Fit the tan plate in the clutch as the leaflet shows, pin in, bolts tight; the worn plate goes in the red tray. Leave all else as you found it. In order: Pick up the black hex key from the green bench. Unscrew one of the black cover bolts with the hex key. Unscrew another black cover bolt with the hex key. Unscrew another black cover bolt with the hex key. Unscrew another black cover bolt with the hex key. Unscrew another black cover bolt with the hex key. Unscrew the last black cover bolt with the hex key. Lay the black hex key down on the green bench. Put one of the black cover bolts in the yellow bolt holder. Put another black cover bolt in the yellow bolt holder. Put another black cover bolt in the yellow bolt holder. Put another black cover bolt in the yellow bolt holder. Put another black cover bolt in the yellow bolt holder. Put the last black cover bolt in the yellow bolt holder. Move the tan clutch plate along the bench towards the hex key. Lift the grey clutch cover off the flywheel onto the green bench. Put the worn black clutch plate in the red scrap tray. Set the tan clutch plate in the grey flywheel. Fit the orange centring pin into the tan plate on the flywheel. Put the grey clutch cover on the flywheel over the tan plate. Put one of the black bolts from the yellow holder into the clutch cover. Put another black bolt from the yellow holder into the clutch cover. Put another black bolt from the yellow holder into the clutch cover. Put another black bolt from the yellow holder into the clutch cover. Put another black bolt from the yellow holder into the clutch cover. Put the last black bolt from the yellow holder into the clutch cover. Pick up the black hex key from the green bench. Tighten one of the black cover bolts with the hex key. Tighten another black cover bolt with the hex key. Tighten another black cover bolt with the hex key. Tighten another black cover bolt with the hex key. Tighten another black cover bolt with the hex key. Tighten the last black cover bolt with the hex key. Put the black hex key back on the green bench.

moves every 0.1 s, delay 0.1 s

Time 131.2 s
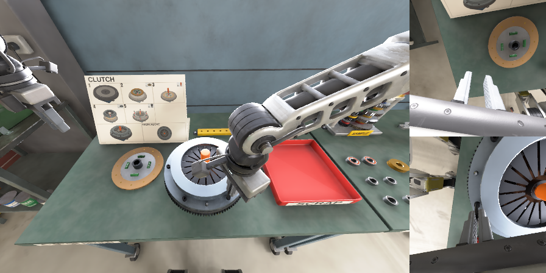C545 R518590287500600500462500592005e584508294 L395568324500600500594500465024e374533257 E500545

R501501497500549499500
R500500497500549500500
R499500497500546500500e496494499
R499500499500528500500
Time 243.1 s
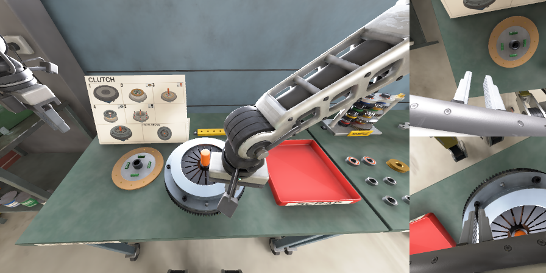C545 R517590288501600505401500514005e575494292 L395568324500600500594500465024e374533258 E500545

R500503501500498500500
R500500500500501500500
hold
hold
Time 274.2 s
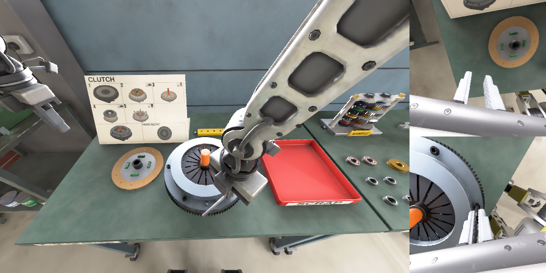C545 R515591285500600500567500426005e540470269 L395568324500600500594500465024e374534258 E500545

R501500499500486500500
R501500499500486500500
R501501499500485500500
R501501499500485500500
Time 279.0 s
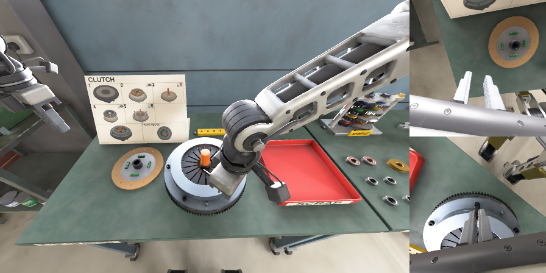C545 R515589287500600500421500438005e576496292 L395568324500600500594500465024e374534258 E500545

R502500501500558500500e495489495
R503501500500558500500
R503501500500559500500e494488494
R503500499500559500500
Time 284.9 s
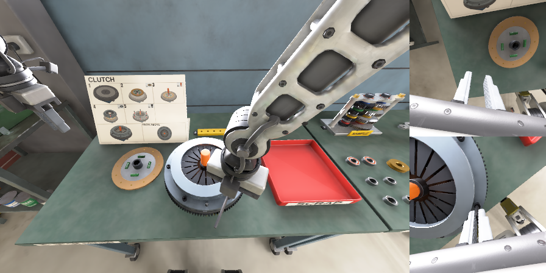C545 R515590285499600500591501458005e544470271 L395568324500600500594500465024e374534258 E500545

R502502498499485500500
R502502498499485500500
R502502499499485499500
R502502499500485499500
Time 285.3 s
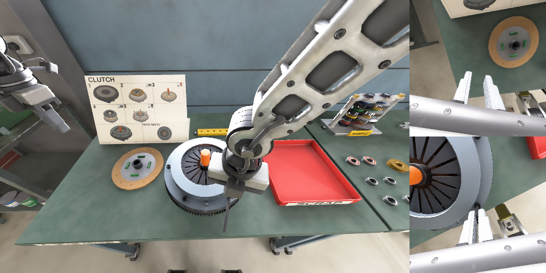C545 R516590284499600499598501479005e547471273 L395568324500600500594500465024e374534258 E500545

R502502499500485500500
R502502499499485500500
R501502499499485500500e509505508
R501502499500485500500
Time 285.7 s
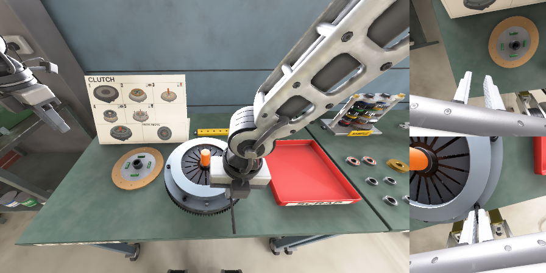C545 R516591284499600499600501502005e549472275 L395568324500600500594500465024e374534258 E500545

R501500499500485500500
R502500499499485499500
R502500499499485499500
R501500499500487500500
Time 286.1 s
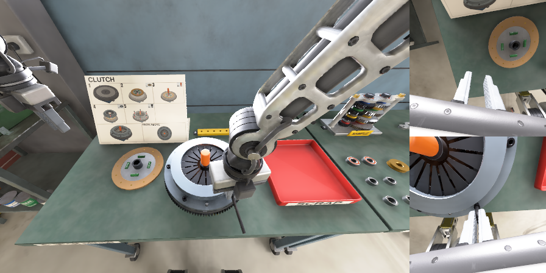C545 R517591284500600499597500524005e552473277 L395568324500600500594500465024e374534258 E500545

R501501499500496500500
R500501499499504500500
R500501499499505500500
hold
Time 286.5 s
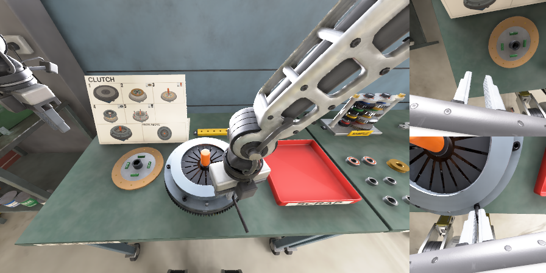C545 R516591284500600499597501525005e552474277 L395568324500600500594500465024e374534258 E500545

hold
R502501500500477500500
R503501500500454500500
R503501501500446500500
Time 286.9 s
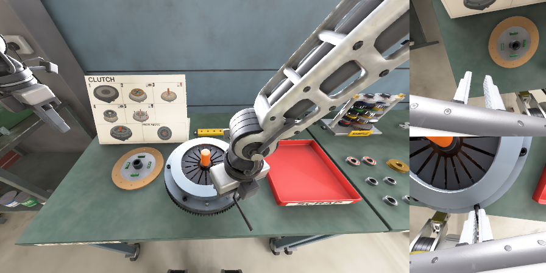C545 R517591285500600500583500556005e556476279 L395568324500600500594500465024e374534258 E500545

R503500502500445500500
R502500502500445500500
R502500502500446500500
R501500503499446499500e515514510
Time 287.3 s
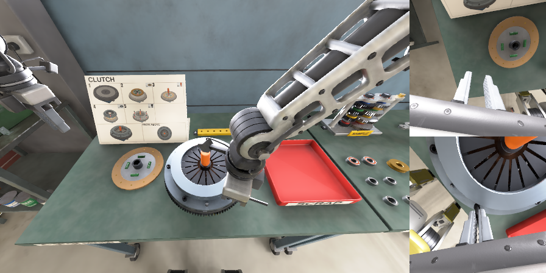C545 R518591286499600500515500599005e566483285 L395568324500600500594500465024e374534258 E500545

R500500503499445499500
R500500503500445500500
R500500503500446500500e510511506
R499500502500445500500
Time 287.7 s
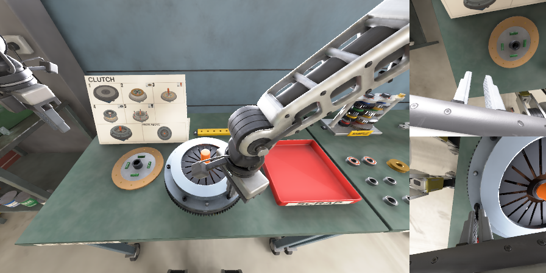C545 R517591287500600500437500578005e571489289 L395568324500600500594500465024e374534258 E500545

R498500502500445500500
R498500502500445500500e504509505
R498499501500450500500
R499495501500470500500
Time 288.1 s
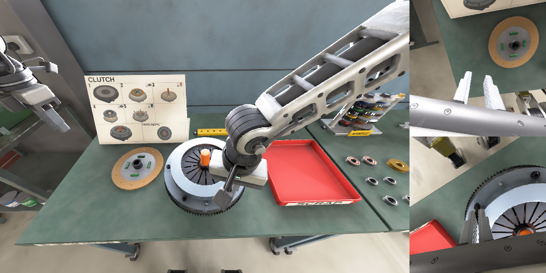C545 R516591287500600500401500517005e574492291 L395568324500600500594500465024e374534258 E500545

R500492501500496500500
R501494500500525500500
R502498499500546500500e495488494
R503500498500554499500
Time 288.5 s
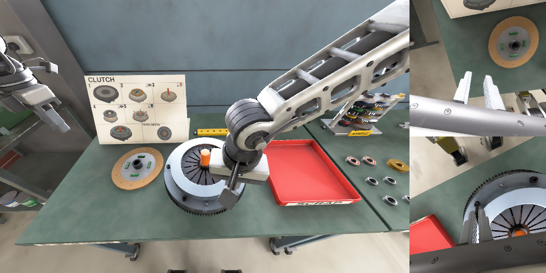C545 R517589288500600500407500537005e574491289 L395568324500600500594500465024e374534258 E500545

R502501498500556500500
R502501497501556500500e490486492
R502500497501556500500
R501500497500557500500e486484490
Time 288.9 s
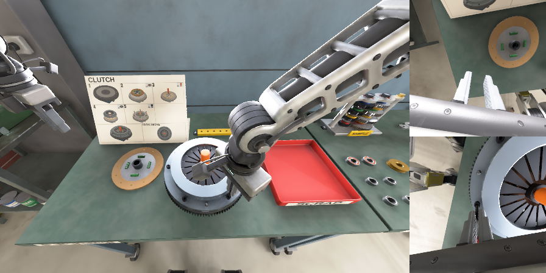C545 R518589286500600500466500594005e570485286 L395568323500600500594500465024e374534258 E500545

R500500497500556500500
R499500497500556500500
R499500497500556500500e480485488
R499501497500556500500
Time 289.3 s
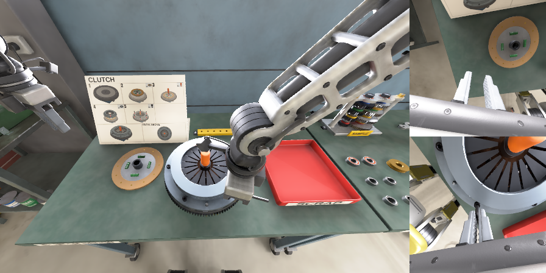C545 R518589285500600500539500592005e565480283 L395568324500600500594500465024e374534258 E500545

R498501498500556499500
R497500499500557499500
R497500500500556500500
R497500500500556500500
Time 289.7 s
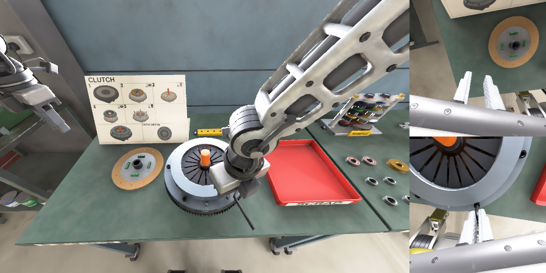C545 R517590284500600500595500531005e554474277 L395568324500600500594500465024e374534258 E500545

R497500500500556500500
R497500501501556500500
R497500501500556500500
R498501502500556500500
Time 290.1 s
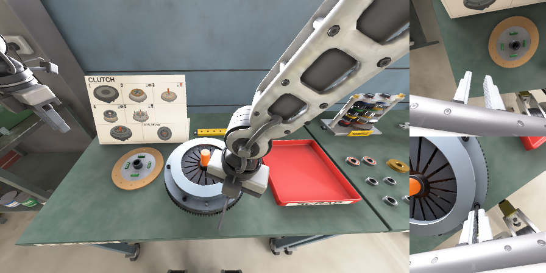C545 R515590285499600500586501449005e543470270 L395568324500600500594500465024e374534258 E500545

R498501502500552500500
R499500501500532500500
hold
R500500500500501500500
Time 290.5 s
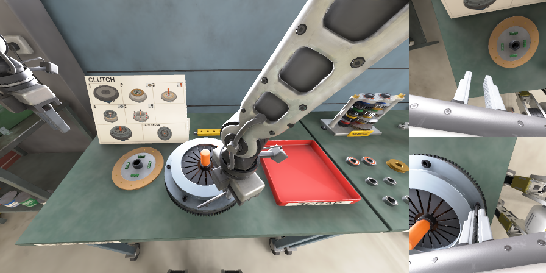C545 R515590285499600500542501409005e536469266 L395568324500600500594500465024e374534258 E500545

hold
hold
R500501500500497500500
R500503500499495500500
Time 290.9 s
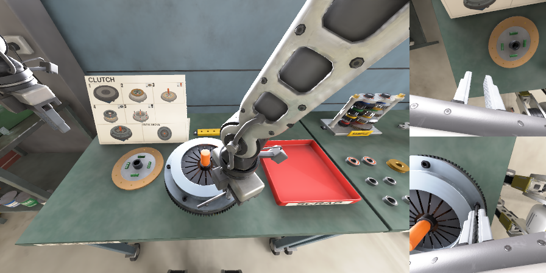C545 R515590285500600500542501409005e536469266 L395568324500600500594500465024e374534258 E500545

R500504500499495500500
R500500500500501500500
R500500500500502500500
hold
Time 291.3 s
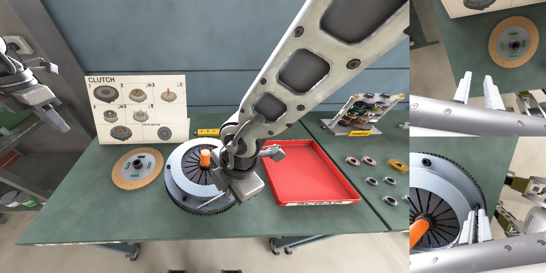C545 R515590285500600500544500410005e536469266 L395568323500600500594500465024e374534258 E500545

hold
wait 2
R500497500
R500495500
R499498500500502501500e508500503
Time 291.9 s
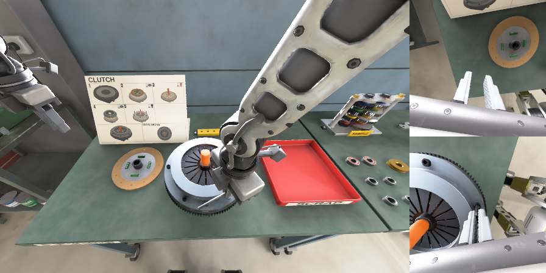C545 R515590285500600500545500411005e536469266 L395568324500600500594500465024e374534258 E500545

R499502500499504503500
hold
hold
hold
